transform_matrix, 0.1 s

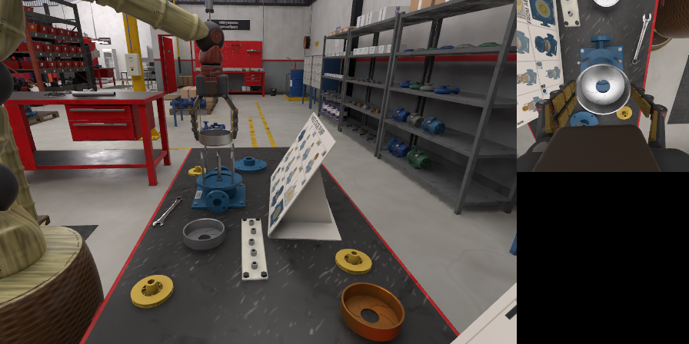R 524 281 220, 1 0 -100, -100 6 -1, 104. Camera 552 -614 435, 11 93 -36, 99 -12 1
matrix: -0.056 -0.998 0.013 0.524 -0.998 0.056 0.000 0.281 -0.001 -0.013 -1.000 0.220; gripper: 0.104

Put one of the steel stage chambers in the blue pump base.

matrix: -0.056 -0.998 0.013 0.527 -0.998 0.056 -0.001 0.279 0.000 -0.013 -1.000 0.212; gripper: 0.098
